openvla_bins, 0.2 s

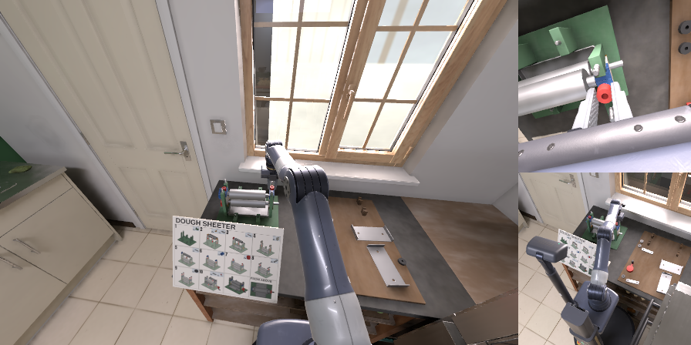R 66 73 881, 0 79 62, 100 3 -5, 21. Base. Camera 798, 0 -79 -61

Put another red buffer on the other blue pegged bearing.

128 130 129 128 128 129 24 128 128 128
